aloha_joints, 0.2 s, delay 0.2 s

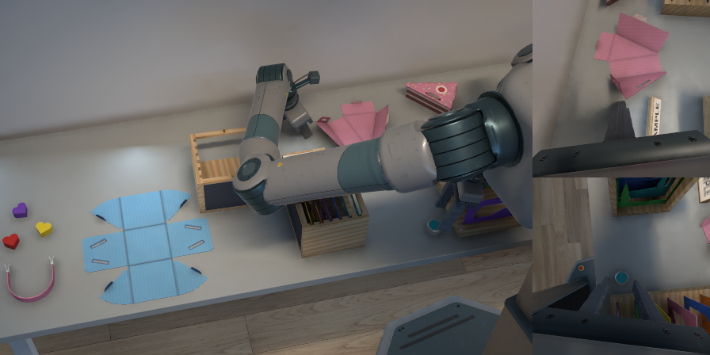R joints 48 5 -108 131 -145 98 61, 222 76 64, 8 17 -98, 90 -43 0, 54. L joints 40 40 -53 84 -108 73 -57, 610 238 22, 2 -37 -93, -100 -6 0, 0. Torso joints 825. Base. Camera -622 918 1658, 55 -26 -79, -41 -91 0
[0.690, 0.696, -0.922, 1.472, -1.886, 1.277, -0.988, 0.00, 0.838, 0.093, -1.885, 2.294, -2.537, 1.709, 1.070, 0.42, 0.825, 0.000, 0.000, 0.000]

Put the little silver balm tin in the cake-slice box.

[0.690, 0.696, -0.922, 1.472, -1.886, 1.277, -0.988, 0.00, 0.803, 0.110, -1.920, 2.194, -2.601, 1.612, 1.026, 0.42, 0.825, 0.000, 0.000, 0.000]
